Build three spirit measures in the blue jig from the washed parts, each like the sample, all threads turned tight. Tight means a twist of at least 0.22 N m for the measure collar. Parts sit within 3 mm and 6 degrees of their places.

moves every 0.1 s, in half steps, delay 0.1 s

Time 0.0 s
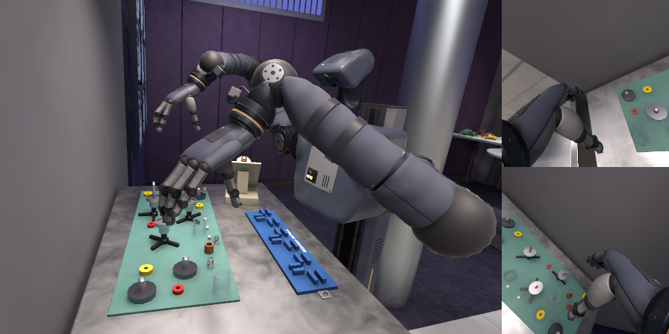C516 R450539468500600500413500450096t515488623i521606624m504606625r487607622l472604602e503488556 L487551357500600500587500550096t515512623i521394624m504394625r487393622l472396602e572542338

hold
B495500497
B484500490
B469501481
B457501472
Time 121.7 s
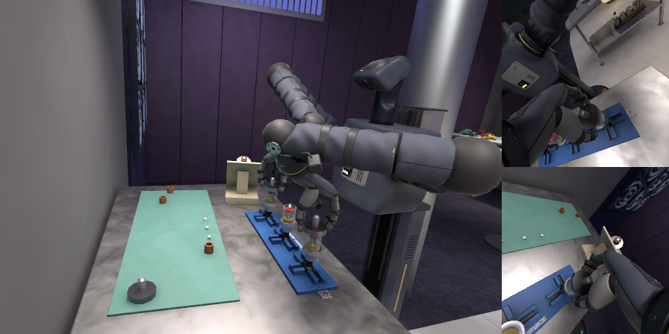C516 R524576463500600500422500563055t515511624i524582625m506581625r490543556l478541552e526494518 L544576398500600500411500455056t514491624i524420625m506420625r490458556l478459552e591528359

R500500500500418500500m500501500r500497505l501498506e488496557 L500498500500414500500m500499500l500501503
R500498500498404501500r500498506 L501498502501402502500r500500503l501502503
R501498502498396501500r500500504l500500503 L501500502501394502500t500499500r500500502l501501503e591514472
R501500502500394500500r500500502l500500502e473528606 L500500500500390500500r500500502l501501503
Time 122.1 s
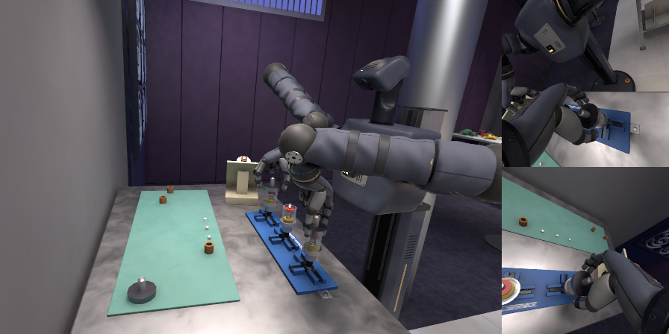C516 R524576462500600500400500501058t515510624i524583625m506583625r490540563l478539558e522496534 L544576398500600500460500408057t515490624i524418625m506417625r490460562l478461556e607530353

R501500502500396500500r500500502 L500498500500390500500r500500502
R500500500499398498500 L501498502501392502500r500500502l500500502
R500500500499402498500l501500501e489548596 L500500500501398502500r500500502l500500501
R498500501498412501500e498534574 L500500500501408502500
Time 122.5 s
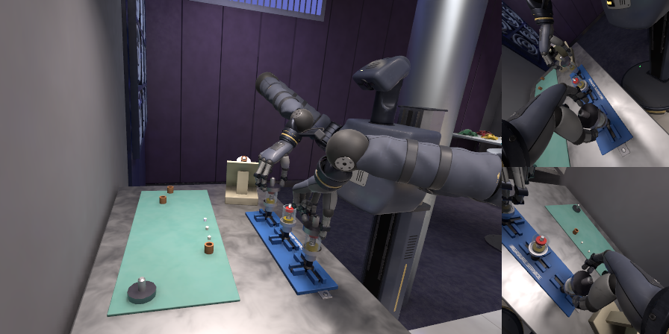C516 R524576462500600501430501429058t515510624i524583625m506583625r490541565l478539559e517506556 L544576398501600500541499409057t515489624i524418625m506417625r490460565l479461559e627534350

R498498501497420499500 L501498502499418503500
R498500501499424498500 L500498500498422501500
R497500499499426498500 L500500500500422500500
R497500499499428498500r500499500e473574510 L500500500503424501500
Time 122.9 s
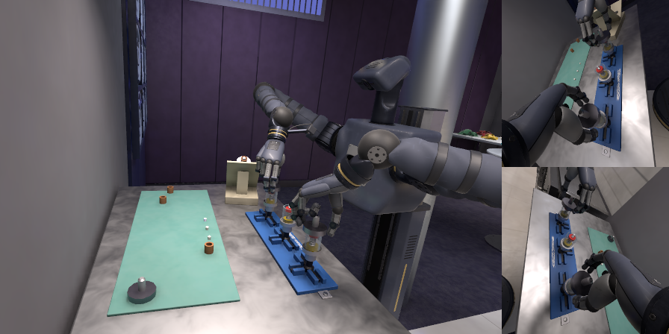C516 R524576463500600500477500403058t515510624i524583625m506583625r490541566l479539560e516513564 L544576398500600499583499445057t515489624i524418625m506417625r490460566l479461560e634537351

R499502498500424500500 L500500500500422500500e496484500
R498502501500418500500 L500500500500416500500
R500500500500414500500 L498500501500412500500e455452504
R500502500500412500500 L498502501500408500500e430444508
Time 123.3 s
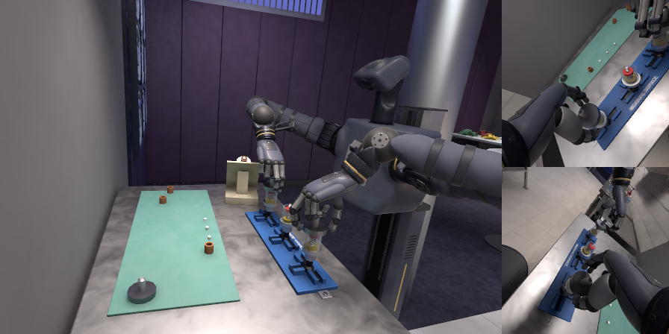C516 R524576463500600500542500409058t515510624i524583625m506583625r490540566l479539560e508530561 L544576398500600500599500511057t515489624i524418625m506417625r490460566l479461560e631531351

R500500500500408500500 L499500498500404500500
R500500500500404500500 L500500500502400499500
R500502500500398500500e487518410 L500500500501394497500e385422542
R500502500500400500500 L498500501499396498500
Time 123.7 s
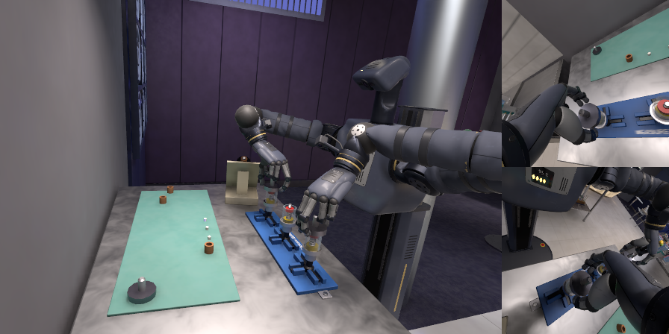C516 R524576463500600500592500460058t515510624i524583625m506583625r490540566l479539560e504537544 L544576398499600501565500576057t515489624i524418625m506417625r490460566l479461560e610517356

R500500500501408502500t500502500i500498500m500498500e499502414 L500498500499404498500t500498500i500502500m500501500e408450549
R500500500501426502500t500506500i500495500m500495500 L503500501501422497500t500495500i500505500m500505500e437456546
R500500500501446502500 L503500501499442498500e459462540
R500500500501468502500t500505500i500495500m500495500 L501498502499466498500t500495500i500505500m500505500
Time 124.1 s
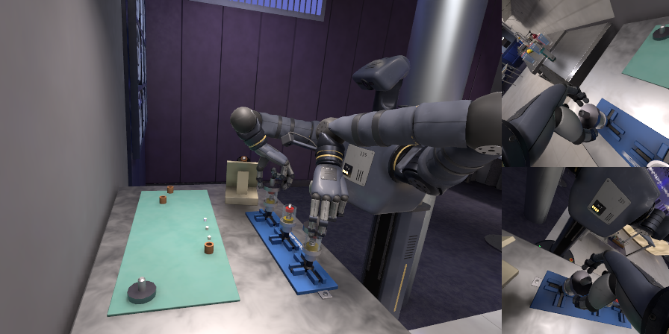C516 R524576463501600499597499523051t515513624i524580625m506580625r490540566l479539560e504538529 L544576398499600500505500600051t515487624i524421625m506420625r490460566l479461560e595507366

R500500500t500499500i500495500m500495500 Lt500501500i500501500m500505500
R500500500501500502500i500500499m500498500 Lm500505500
R502500499501504502500t500506500i500499500l500500499 L500500500500504500500t500498500i500501500m501500500
R500500500501516502500t500514499i499497500m500498499r500500498l500500497 L500500500500518500500t501489499i499504500m500501499r500499499l500500499
